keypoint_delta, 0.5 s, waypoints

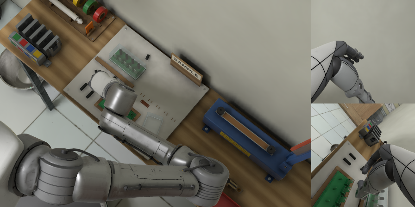R -141 1594 574, 17 97 19, -77 1 64, 7, tips 17 34 122, 18 68 123, 7 47 80, -11 43 71. L -308 967 661, 96 28 -7, -17 33 -93, 104, tips 9 10 133, 25 -112 135, 7 -113 135, -11 -113 131. Camera 1665, 1 95 32, 100 -1 0

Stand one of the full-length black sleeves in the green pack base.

R507517607399491388406491383t500499500i500500500m500500499r500500500 L499500501500500499500500499
